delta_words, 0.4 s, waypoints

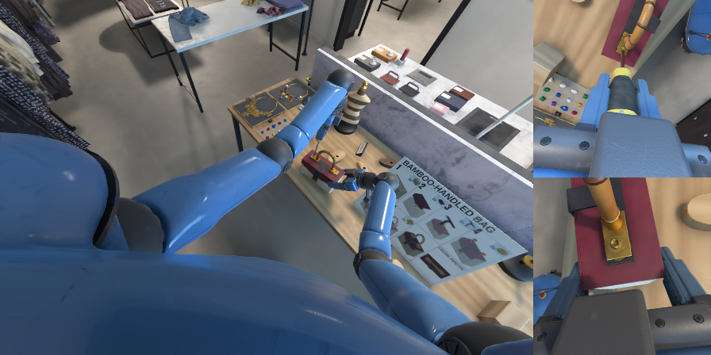R 319 775 443, -50 72 49, 70 0 71, 83. L 221 588 541, 0 100 0, -52 0 -86, 30. Base. Head 18 60. Camera 1719, 0 87 50, 100 0 0

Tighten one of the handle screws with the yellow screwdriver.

R right 0 tipaway 0 close 5 L up 1 away 1 ccw 53 close 30 B500500500 E499500
